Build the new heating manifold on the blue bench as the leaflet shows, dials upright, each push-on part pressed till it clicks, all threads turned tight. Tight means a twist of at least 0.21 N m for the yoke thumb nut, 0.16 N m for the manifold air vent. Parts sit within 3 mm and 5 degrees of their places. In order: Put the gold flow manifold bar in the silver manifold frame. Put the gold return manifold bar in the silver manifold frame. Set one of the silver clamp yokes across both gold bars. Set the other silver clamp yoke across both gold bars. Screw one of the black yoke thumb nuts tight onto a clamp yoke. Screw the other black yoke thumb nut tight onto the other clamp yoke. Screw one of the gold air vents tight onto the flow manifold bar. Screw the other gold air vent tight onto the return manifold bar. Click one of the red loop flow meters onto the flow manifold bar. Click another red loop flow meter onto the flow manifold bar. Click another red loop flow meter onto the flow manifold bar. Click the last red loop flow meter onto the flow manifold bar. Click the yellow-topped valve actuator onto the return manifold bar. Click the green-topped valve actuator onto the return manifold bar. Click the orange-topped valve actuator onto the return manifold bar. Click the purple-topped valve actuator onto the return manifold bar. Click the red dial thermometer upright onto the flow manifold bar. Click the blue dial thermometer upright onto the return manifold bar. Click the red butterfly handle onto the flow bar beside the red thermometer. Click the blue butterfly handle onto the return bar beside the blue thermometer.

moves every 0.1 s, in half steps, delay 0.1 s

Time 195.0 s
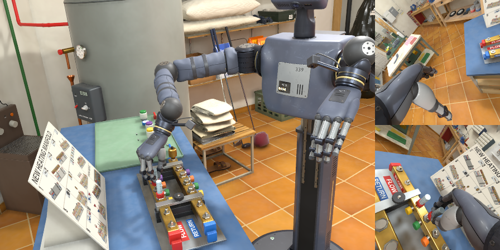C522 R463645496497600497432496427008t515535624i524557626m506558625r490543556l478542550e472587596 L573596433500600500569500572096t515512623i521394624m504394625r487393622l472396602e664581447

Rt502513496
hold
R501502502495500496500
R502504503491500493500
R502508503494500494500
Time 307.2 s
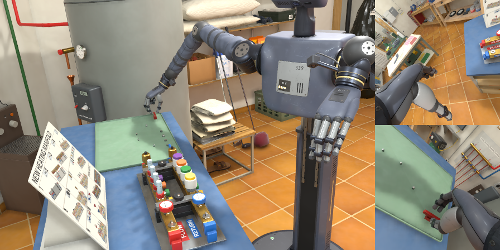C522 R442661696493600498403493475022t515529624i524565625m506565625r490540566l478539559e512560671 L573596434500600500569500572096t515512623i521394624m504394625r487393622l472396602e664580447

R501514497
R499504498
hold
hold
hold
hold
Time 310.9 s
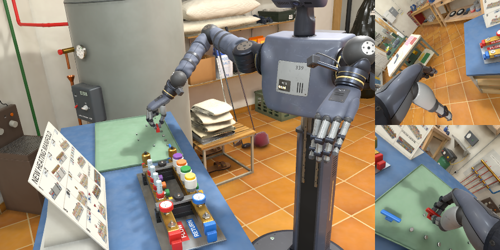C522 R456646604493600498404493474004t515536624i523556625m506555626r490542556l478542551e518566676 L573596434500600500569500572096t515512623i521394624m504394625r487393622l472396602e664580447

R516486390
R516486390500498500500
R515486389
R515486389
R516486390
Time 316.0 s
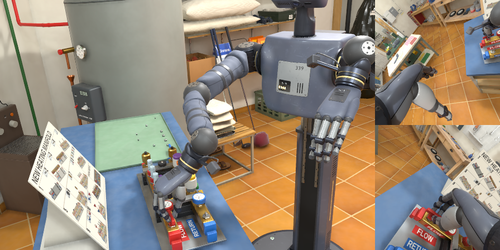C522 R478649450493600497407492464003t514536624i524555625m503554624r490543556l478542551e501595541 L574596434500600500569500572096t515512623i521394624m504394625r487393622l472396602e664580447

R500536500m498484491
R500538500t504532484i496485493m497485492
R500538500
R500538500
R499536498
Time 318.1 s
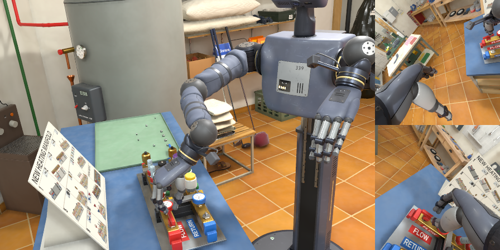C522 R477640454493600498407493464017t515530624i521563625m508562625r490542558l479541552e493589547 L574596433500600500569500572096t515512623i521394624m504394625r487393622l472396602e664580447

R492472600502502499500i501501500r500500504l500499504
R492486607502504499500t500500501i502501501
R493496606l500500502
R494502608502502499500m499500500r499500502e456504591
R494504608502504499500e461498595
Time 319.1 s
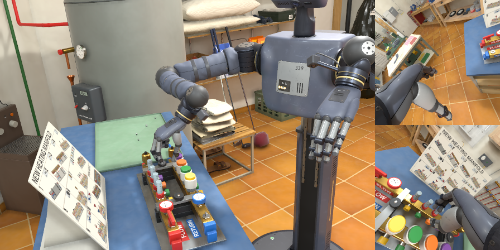C522 R474634510493600498405492469022t515529625i524566626m506566625r490541565l479539559e472590597 L573596434500600500569500572096t515512623i521394624m504394625r487393622l472396602e664580447

R492502607500502500500e500484607
R493502606500504500500
R493502606502504499500
R493504606
R493502606501502497500
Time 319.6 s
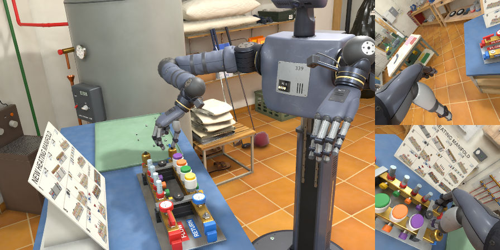C522 R472635536493600498405492471022t515529625i524566626m506566625r490540566l479539559e474587621 L573596434500600500569500572096t515512623i521394624m504394625r487393622l472396602e664581447

R493500606500504500500
R493502606500504500500
R494506604
R495510601502502499500
R494518596
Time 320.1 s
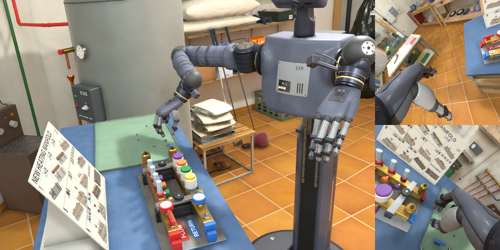C522 R470636564493600498404493474022t515529625i524566626m506566625r490540566l479539559e488580653 L573596434500600500570500572096t515512623i521394624m504394625r487393622l472396602e664581447

R495528589500502500500
R495542577500502500500
R496554563500502500500
R495564543500502500500
R496568525e497510499
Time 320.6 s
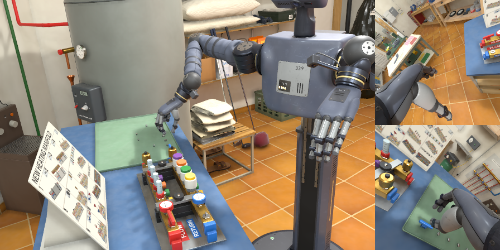C522 R469645587493600498403493475022t515529625i524566626m506566625r490540566l479539559e507571670 L574596434500600500569500572096t515512623i521394624m504394625r487393622l472396602e664581447

R499560510e484512493
R499544503e481510488
R501524502
hold
hold
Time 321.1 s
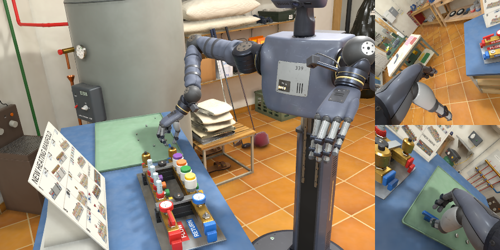C522 R469659591493600498403493476022t515529625i524566626m506566625r490540566l479539559e504573668 L573596434500600500569500572096t515512623i521394624m504394625r487393622l472396602e664581447

hold
R500510500
R500522500
R500526500
R500522500
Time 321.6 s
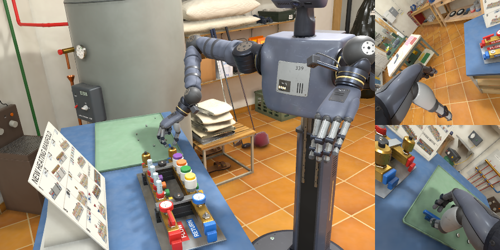C522 R469661591493600498403493476022t515529625i524566626m506566625r490540566l479539559e503573667 L573596434500600500569500572096t515512623i521394624m504394625r487393622l472396602e664581447

R502512499
R502504499500502500500
hold
hold
Rt500505500i500495500m500496500
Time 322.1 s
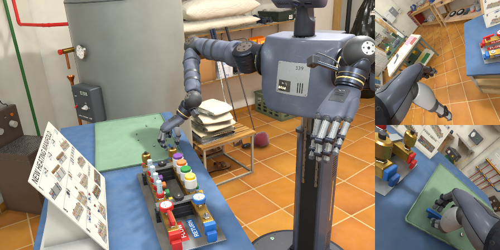C522 R469664590493600498403493477022t515529625i524566626m506566625r490540566l479539559e501575666 L573596434500600500569500572096t515512623i521394624m504394625r487393622l472396602e664581447

R498498501t500506500i500494500
Rt500506500i500494500m500495500
Rt500506500i500494500m500495500
Rt500505500i500494500m500495500
Rt500506499i500493499m500495500
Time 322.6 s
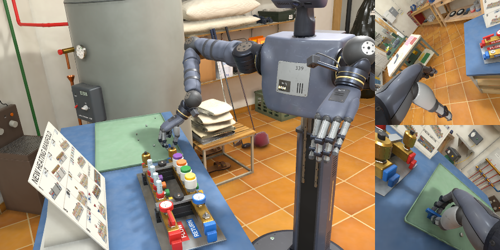C522 R469664591493600498403493477007t515536625i524557626m506559625r490540566l479539559e501575666 L573596434500600500569500572096t515512623i521394624m504394625r487393622l472396602e664581447

Rt500501499i500498499m500498500
Rt501508497i499496498m500498498r500500499
Rt502515495i498494498m500495497r500500497l500500498
Rt502519493i498492497m500493496
R500496500t502517494i498491497r500500497l501500497
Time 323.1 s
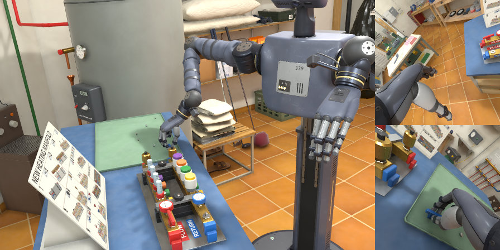C522 R469664591493600498403493477005t515538624i524556626m507558625r490540564l478540558e501575666 L573596434500600500569500572096t515512623i521394624m504394625r487393622l472396602e664581447

R500480500m499493497r500500497
R500458500l501501498
R501432495r500500497l500500498
R501414486
R501408467r500501497l500500498
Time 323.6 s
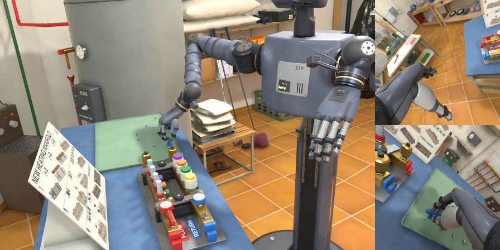C522 R469653590493600498403493477004t514538624i524556626m506558625r490540560l479540555e505572669 L573596434500600500569500572096t515512623i521394624m504394625r487393622l472396602e664581447

R502414448
R502432425500498500500t503516494r500501498l500501498
R502452408
R501470400r500501498l500501498
R502484397500498500500
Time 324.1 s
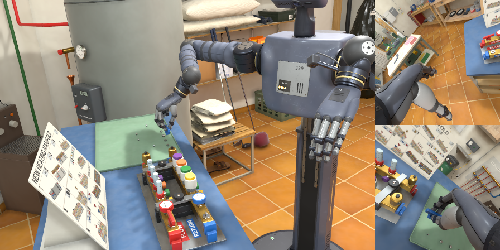C522 R469634571493600498403493476004t515538624i524556626m506558625r490541557l478541552e497576662 L573596434500600500569500572096t515512623i521394624m504394625r487393622l472396602e664581447

R504492393e422530388
R504496393r500502499l500501500
R507498394
R511500393500498500500
R514496394
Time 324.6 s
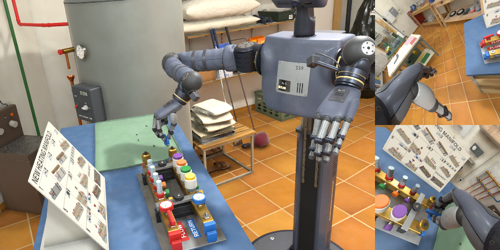C522 R471632543493600498403493475004t515538624i524556626m506558625r490543556l478542551e477585631 L573596434500600500569500572096t515512623i521394624m504394625r487393622l472396602e664580447

R518496397
R523496398e488508386
R526498399498498501500e498504387
R530498398e506506389
R533498399500498500500e513504392
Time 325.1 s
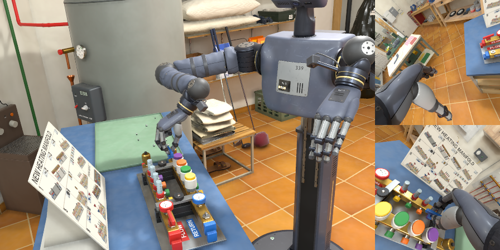C522 R476632514493600498404493474004t515538624i524556626m506558625r490543556l478542551e472588600 L573596434500600500569500572096t515512623i521394624m504394625r487393622l472396602e664580447

R537496401e522502392
R540496402e528500398
R542496403498498501500e533500403
R546498405e540500407
R547500407e546500410
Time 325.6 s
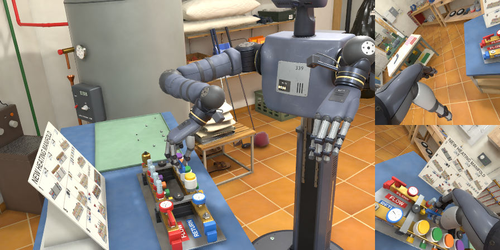C522 R487631487493600499404493472004t515538624i524556626m506558625r490543556l478542551e478589571 L573596434500600500569500572096t515512623i521394624m504394625r487393622l472396602e664580447

R545502408e551496414
R545510411
R543520416497498499500
R537538429
R526554445500498500500
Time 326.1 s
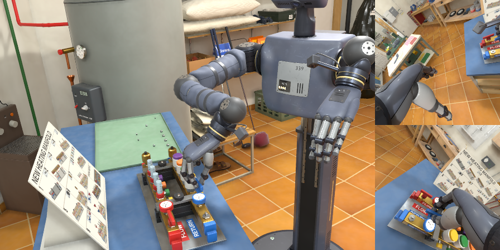C522 R499634463494600498404493472004t515538624i524556626m506558625r490543556l478542551e493589548 L573596433500600500569500572096t515512623i521394624m504394625r487393622l472396602e664581447

R515554470
R504544491
R500526500
hold
hold
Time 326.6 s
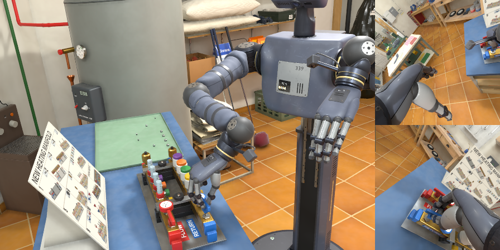C522 R502645457494600498405493471004t515538624i524556626m506558625r490543556l478542551e501595541 L573596434500600500569500572096t515512623i521394624m504394625r487393622l472396602e664581447

hold
R500500500498506501500
R500502500497510502500
R501502502497512502500
R501502502497510502500e507494491
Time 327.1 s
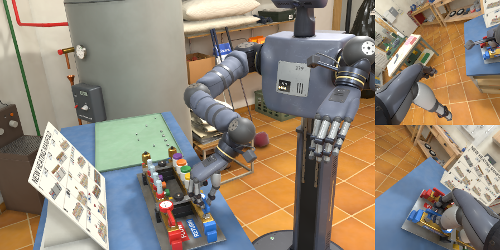C522 R502645457492600497403492476004t515538624i524556626m506558625r490543556l478542551e501595541 L573596434500600500569500572096t515512623i521394624m504394625r487393622l472396602e664581447

R502502499498506501500
R500502500
R501508502
R498510501
R500512500
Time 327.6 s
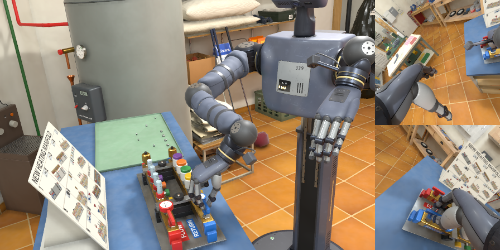C522 R502646457492600496403491480004t515538624i524556626m506558625r490543556l478542551e502595540 L573596434500600500569500572096t515512623i521394624m504394625r487393622l472396602e664580447

R500512500
hold
R500502500
hold
hold
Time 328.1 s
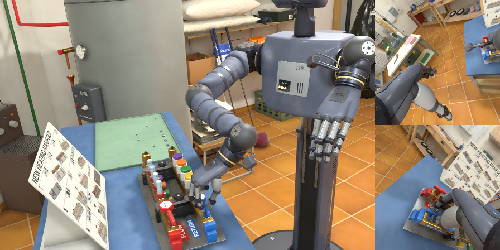C522 R502648457492600496403491480004t515538624i524556626m506558625r490543556l478542551e503596540 L573596434500600500569500572096t515512623i521394624m504394625r487393622l472396602e664580447

R498502501t505524490i497486494m499488494r500500501
R498506501t506533484i496481491m499484491
R500514500
R500522500t506534483r499500500
R502530499
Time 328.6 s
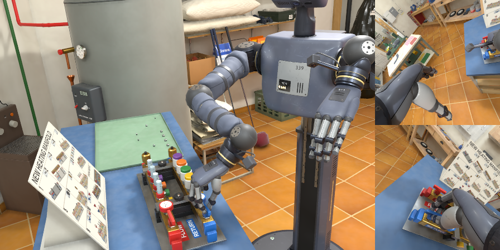C522 R502649457491600496402491480003t515537624i529553625m508557624r490543556l478542551e503597540 L574595434500600500569500572096t515512623i521394624m504394625r487393622l472396602e664580447

R501536497
R499538498t504534483i491486494m497486493r500500499
R499540498
hold
R497536499i496483492
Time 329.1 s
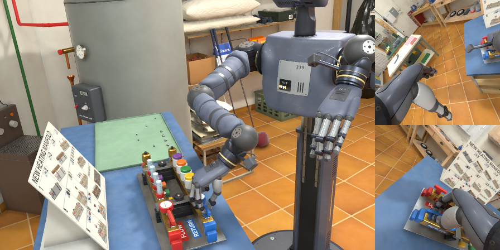C522 R502650457491599495403490480003t513539624i523555626m507558624r490543556l478542551e503598540 L574595434500600500569500572096t515512623i521394624m504394625r487393622l472396602e664580447

R497524502
R497512502
R497502502
R497494502
R497492502
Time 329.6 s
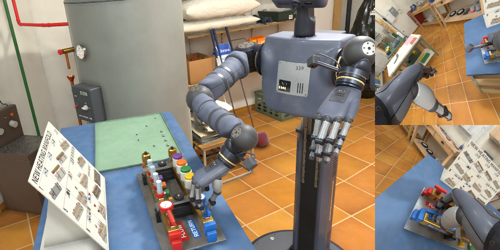C522 R502649457492600496403491479003t512539624i521556626m507558624r490543556l478542551e503597540 L574596433500600500569500572096t515512623i521394624m504394625r487393622l472396602e664581447

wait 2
R497498502t503518493i500491496m499492496
R497500502t499500500i501500500m500499500
Rt500499500i500502500m500501500
R497498502t500498500i499503500m500503500
R497482506t500497500i499504500m500504500
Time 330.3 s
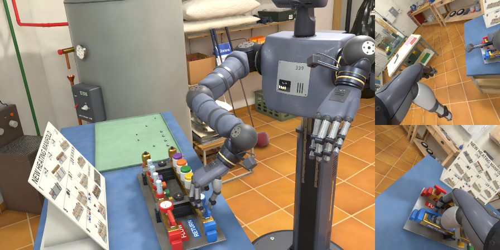C522 R502649457492600496403491479007t513537624i522557626m507559625r490543556l478542551e503597540 L574596434500600500569500572096t515512623i521394624m504394625r487393622l472396602e664580447

R495464512500496500500t500492499i500508500m500508500r500499502l500499501
R487446529501490497500t502482499i501515500m500515500r501497503l501498505e459472529
R478436550502484496500t502477500i501521500m499522500r500499505l501499503e441464546
R472434563502480496500t502481501i502519500r500499503l501498505e434468562
R468434568502478496500m499509500r500501505l501499504e437470570
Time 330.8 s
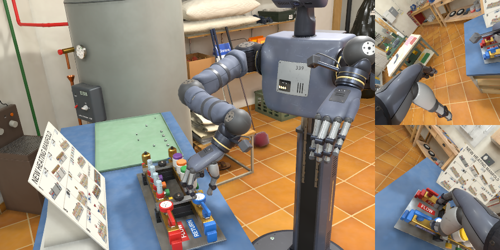C522 R499638463493600496404492473040t514520624i522573626m507575625r490541559l478540554e495592547 L574596433500600500570500572096t515512623i521394624m504394625r487393622l472396602e664580447

R466434569504478495500r500499505e442466574
R469434569504478495500r500499504
R471434568504478495500r500500502l500500501
R470434567502478496500r500500501l500500501
R470440564502480496500
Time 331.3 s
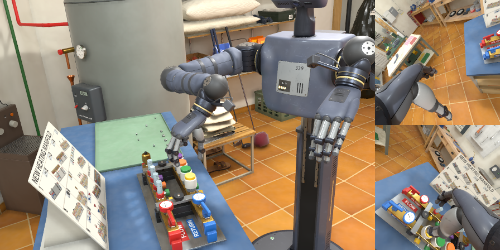C522 R491620482497600498411496454061t515509625i523585626m506584625r490540565l479539559e479584567 L573596433500600500569500572096t515512623i521394624m504394625r487393622l472396602e664580447

R473448560502482496500
R478468545503486498500
R485488530503490498500e488486539
R495498515e494490522
Re498500508
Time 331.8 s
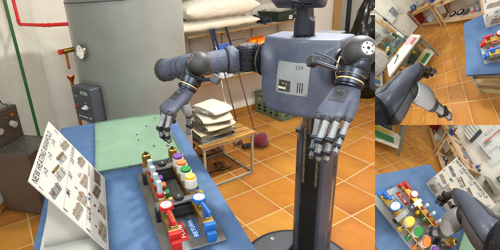C522 R484609496500600500420500440061t515509625i523585626m506584625r490540566l479539559e473578584 L573596434500600500569500572096t515512623i521394624m504394625r487393622l472396602e664581447

R500500500
hold
hold
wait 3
R500500500500498500500
hold
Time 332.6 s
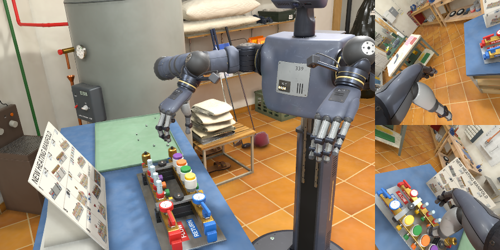C522 R484609496500600500420500441061t515509625i523585626m506584625r490540566l479539559e473579584 L573596434500600500569500572096t515512623i521394624m504394625r487393622l472396602e664581447

hold
hold
hold
hold
hold
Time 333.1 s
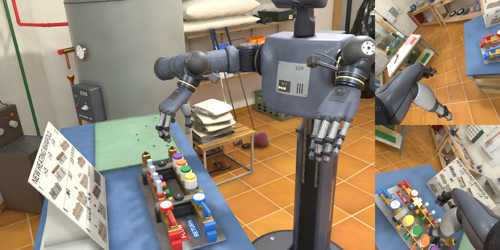C522 R484609496500600500420500440061t515509625i523585626m506584625r490540566l479539559e473579584 L573596434500600500569500572096t515512623i521394624m504394625r487393622l472396602e664581447

hold
hold
hold
hold
hold
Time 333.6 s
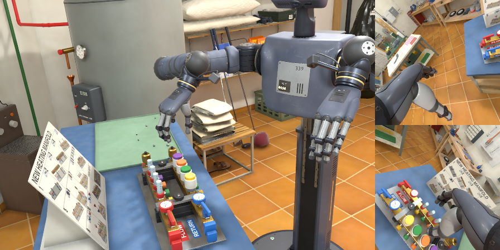C522 R484609496500600500420500440061t515509625i523585626m506584625r490540566l479539559e473579584 L573596434500600500569500572096t515512623i521394624m504394625r487393622l472396602e664581447

done
